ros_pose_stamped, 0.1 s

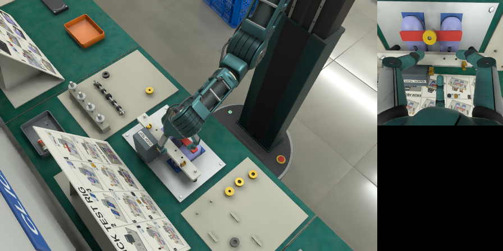R 500 25 111, 7 -3 -100, 48 88 1, 74, tips 0 -45 153, 40 23 153, -39 23 153. Base. Camera 810 405 1051, -35 -37 -86, -76 65 3
pose: {position: {x: 0.5004, y: 0.0252, z: 0.1110}, orientation: {x: 0.249, y: 0.968, z: -0.005, w: 0.036}}
gripper: {position: 0.0740}
thumb: {thumb_x: 0.0000, thumb_y: -0.0451, thumb_z: 0.1526}
index: {index_x: 0.0396, index_y: 0.0229, index_z: 0.1527}
middle: {middle_x: -0.0391, middle_y: 0.0226, middle_z: 0.1527}
base: {forward: 0.0000, left: 0.0000, turn_left: 0.000}

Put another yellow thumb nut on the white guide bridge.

pose: {position: {x: 0.5005, y: 0.0253, z: 0.1124}, orientation: {x: 0.249, y: 0.968, z: -0.006, w: 0.035}}
gripper: {position: 0.0736}
thumb: {thumb_x: 0.0000, thumb_y: -0.0457, thumb_z: 0.1528}
index: {index_x: 0.0394, index_y: 0.0225, index_z: 0.1526}
middle: {middle_x: -0.0389, middle_y: 0.0223, middle_z: 0.1527}
